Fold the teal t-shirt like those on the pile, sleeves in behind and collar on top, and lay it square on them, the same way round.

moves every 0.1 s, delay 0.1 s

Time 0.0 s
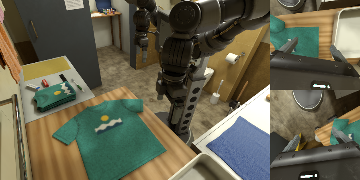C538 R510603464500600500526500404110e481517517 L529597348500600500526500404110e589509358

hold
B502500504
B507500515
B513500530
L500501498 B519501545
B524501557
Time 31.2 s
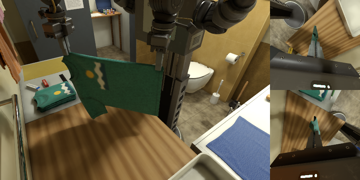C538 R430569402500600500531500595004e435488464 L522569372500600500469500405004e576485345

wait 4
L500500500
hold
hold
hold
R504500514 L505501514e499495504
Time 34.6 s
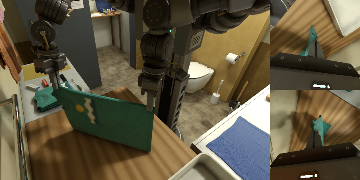C538 R421594376495599484530517594004e436510448 L513594347495599484470484406004e569500338

hold
L500499500499500500500
hold
hold
hold
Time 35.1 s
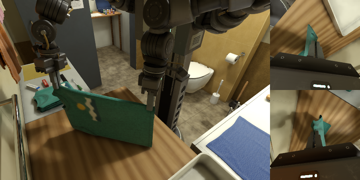C538 R422594377495599484530517594004e436510449 L514594347495598483470483406004e568500338

hold
hold
hold
hold
hold
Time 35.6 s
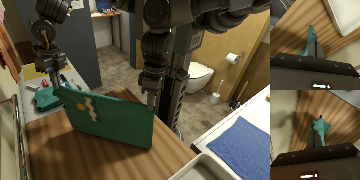C538 R422594377495599484530517594004e436510449 L514594347495598483470483406004e568500338

hold
hold
hold
hold
hold
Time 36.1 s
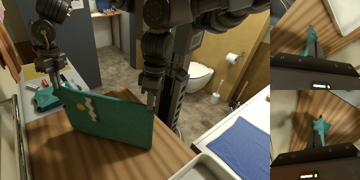C538 R422594377495599484530517594004e436510449 L514594347495598483470483406004e568500338

hold
hold
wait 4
R498502493497500501500 L498502493497500501500
R495505486493500502500 L496505486494500502500
R494507482491500503500 L495507482492500503500
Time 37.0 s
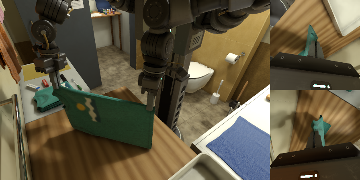C538 R421594376495598482530518594004e436510449 L513594346495598482470481406004e568500338

R494508482491500503500 L494509482491500503500
R495510483491500503500 L494510483491500503500
R495512483491500503500 L495512484491500503500
R495513484491500503500 L495513484490500503500
R495514484491500503500 L495515485490501503500
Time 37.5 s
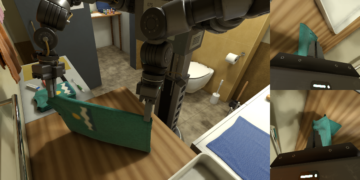C538 R419599367490594468529533590004e433516449 L510599337490594469471467410004e566504337

R495515484490500503500 L495515484491500503500
R495516485491500503500 L495515485491500503500
R495515486492500503500e497513500 L496515485492500502500
R496514486492500502500 L496515486492500502500
R496513486492500502500 L496514486493500502500
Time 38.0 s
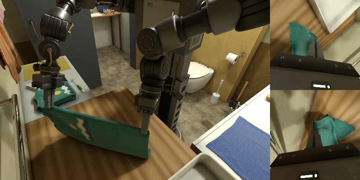C538 R416607360485588455527547584004e431523449 L508606330485588455473452416004e561510336

R496515486493500502500 L496514486493500502500
R495514486494500502500 L496514487494500502500
R496514487494500502500 L496513487494500502500
R496513487494500502500 L497514487494500502500e498522496
R497513489494500502500 L497512488495500502500
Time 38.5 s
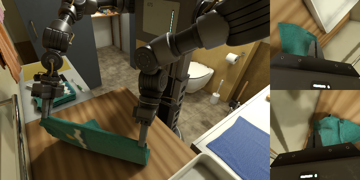C538 R414614353483582446525557578004e431532448 L506614323483582445475443422004e557517335

R498508493 L498508493497500501500
R499503497 L499503497
hold
hold
hold
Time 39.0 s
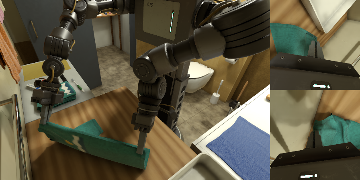C538 R413617349481579441524561575004e432536447 L505617319482579442476439425004e557523334

hold
hold
hold
hold
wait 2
R502500507 L503500507
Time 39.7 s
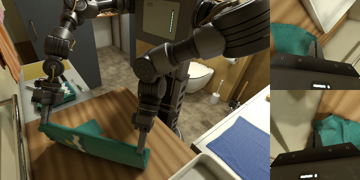C538 R413617349481579441524562575004e432536447 L505617320481579442476439425004e557523334

R504500514501500500500 L505500514
R505500519 L506500519501500500500
R505500518501500500500 L505500518
R505501517501500500500 L505501516501500499500
R505502514502500499500 L505503514501500499500
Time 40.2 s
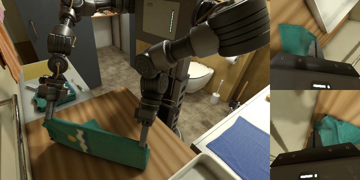C538 R415617356481579442524561576004e427534451 L507617326481580442476439424004e555523335

R504505514e494495507 L505505514502500499500
R504506513 L504506514
R504508514501500500500 L504508514
R504510515502500500500 L504510515501500500500
R504513516e493507508 L504512515
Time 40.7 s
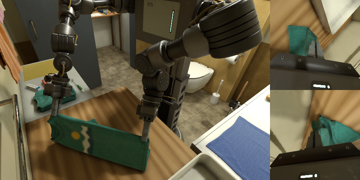C538 R417620363482581444525559577004e424532455 L509620333482581444475441423004e551524337

R505514515501500499500e491511511 L505513514502500499500
R505514515501500499500e491512510 L505514515
R505513514e492510508 L505513515
R505514515502500500500 L505514516501500500500e482506508
R505515516 L505515515e481501510
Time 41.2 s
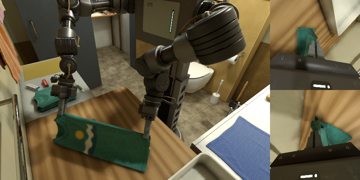C538 R419627370483582446525557578004e421536460 L512627341483582446474443422004e546529338

R505515515 L504515515501500500500e480503511
R504516516501500499500 L505515515501500499500
R504515515 L505515515502500499500
R505516515502500499500 L505516515
R505515515 L505516515
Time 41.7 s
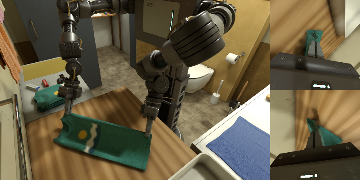C538 R422635378483583448526555579004e418540463 L514635348483584448474445420004e538532343

R505515515 L505515515501500500500
R505516516501500500500 L505515515
R505515514 L504514515501500499500
R503509509501500500500 L503510510501500499500
R501504504
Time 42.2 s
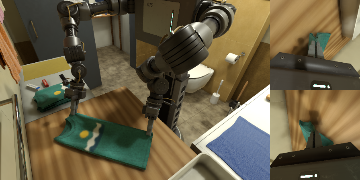C538 R424642385483585449526553580004e416545466 L516642355484585449474447420004e532540346

hold
hold
hold
hold
hold
